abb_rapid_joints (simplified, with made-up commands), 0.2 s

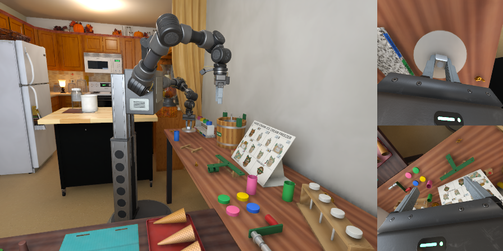R joints -34 140 41 100 -76 38 136, 493 -395 413, 0 0 -100, 0 100 0, 110. L joints 91 71 -121 129 -66 -18 -136, 326 423 75, 0 0 -100, -98 18 0, 25. Torso joints 784. Base. Camera 385 -1447 519, -3 97 -22, 100 4 3
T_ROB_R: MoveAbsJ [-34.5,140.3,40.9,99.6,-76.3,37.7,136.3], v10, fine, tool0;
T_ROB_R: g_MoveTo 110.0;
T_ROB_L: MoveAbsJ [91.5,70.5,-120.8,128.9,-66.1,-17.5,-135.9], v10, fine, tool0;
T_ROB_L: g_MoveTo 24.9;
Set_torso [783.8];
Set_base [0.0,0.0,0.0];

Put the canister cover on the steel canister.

T_ROB_R: MoveAbsJ [-34.5,140.3,41.0,99.4,-76.6,37.8,136.1], v10, fine, tool0;
T_ROB_L: MoveAbsJ [98.7,66.6,-119.3,130.7,-71.4,-10.9,-126.9], v300, fine, tool0;
T_ROB_L: g_MoveTo 0.0;
Set_torso [782.5];
